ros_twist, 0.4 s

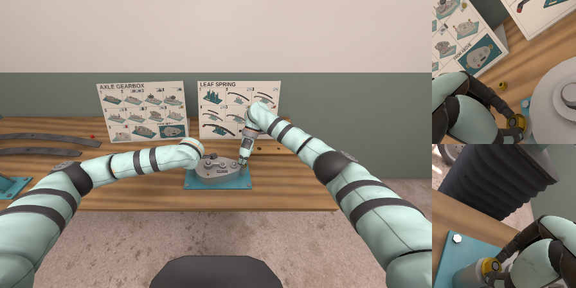R 488 -114 91, 0 0 -100, -88 48 0, 5, tips 12 27 104, 13 52 105, 6 37 59. L 487 105 90, 0 -1 -100, -91 -41 0, 4, tips 12 -26 104, 15 -50 105, 6 -36 60. Base. Head 0 41. Camera 124 0 589, 69 0 -73, 0 -100 0

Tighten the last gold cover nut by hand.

right_twist: {linear: {x: 0.001, y: 0.001, z: -0.003}, angular: {x: -0.02, y: -0.01, z: -1.88}}
right_gripper: {position: 0.000}
right_thumb: {thumb_x: 0.000, thumb_y: 0.004, thumb_z: -0.002}
right_index: {index_x: -0.002, index_y: -0.002, index_z: -0.003}
right_middle: {middle_x: 0.000, middle_y: 0.000, middle_z: -0.007}
left_twist: {linear: {x: 0.001, y: 0.000, z: 0.000}, angular: {x: 0.01, y: 0.01, z: -1.86}}
left_gripper: {position: 0.000}
left_thumb: {thumb_x: 0.007, thumb_y: -0.002, thumb_z: -0.003}
left_index: {index_x: 0.000, index_y: 0.002, index_z: -0.002}
left_middle: {middle_x: 0.000, middle_y: 0.000, middle_z: -0.011}
cmd_vel: {linear: {x: 0.000, y: 0.000}, angular: {z: 0.000}}
head: {pan: 0.00, tilt: 0.00}
